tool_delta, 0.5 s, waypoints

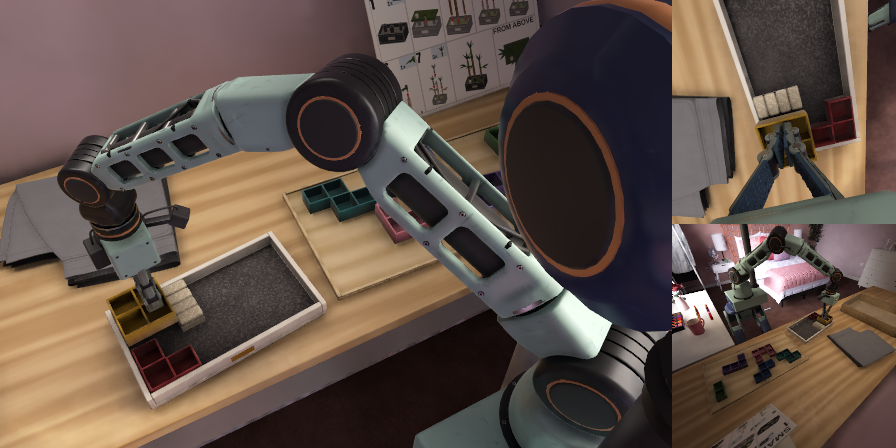R -305 800 543, 0 100 1, 55 1 -84, 2. Camera 876, -1 76 65, 100 2 0

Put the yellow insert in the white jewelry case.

R500500515500500500498
